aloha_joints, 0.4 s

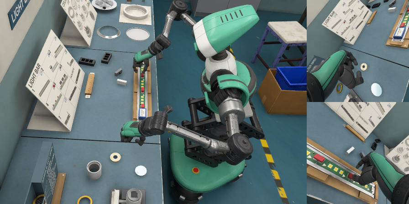R joints 131 53 -101 133 -113 80 -97, 493 -109 837, -1 0 -100, 100 0 -1, 12, tips 15 28 125, 16 66 126, 7 43 74, -9 40 65, -21 39 59. L joints 129 89 -87 95 109 -78 -27, 523 443 921, -1 0 -100, -83 56 1, 11, tips 17 -29 106, 18 -65 108, 7 -44 74, -10 -40 66, -21 -39 59. Torso joints 93. Base. Camera 569 1169 1852, -10 -71 -69, -99 2 12
[2.250, 1.560, -1.527, 1.650, 1.900, -1.369, -0.470, 0.11, 0.017, -0.029, 0.106, 0.018, -0.065, 0.108, 0.007, -0.044, 0.074, -0.010, -0.040, 0.066, -0.021, -0.039, 0.059, 2.294, 0.928, -1.771, 2.325, -1.979, 1.392, -1.691, 0.12, 0.015, 0.028, 0.125, 0.016, 0.066, 0.126, 0.007, 0.043, 0.074, -0.009, 0.040, 0.065, -0.021, 0.039, 0.059, 0.093, 0.000, 0.000, 0.000]

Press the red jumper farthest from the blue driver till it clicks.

[2.249, 1.559, -1.527, 1.649, 1.899, -1.369, -0.470, 0.11, 0.017, -0.029, 0.106, 0.017, -0.065, 0.107, 0.007, -0.044, 0.074, -0.010, -0.040, 0.066, -0.021, -0.039, 0.060, 2.281, 0.927, -1.781, 2.326, -1.999, 1.384, -1.683, 0.12, 0.015, 0.028, 0.125, 0.015, 0.066, 0.126, 0.007, 0.044, 0.075, -0.009, 0.039, 0.065, -0.021, 0.040, 0.059, 0.093, 0.000, 0.000, 0.000]
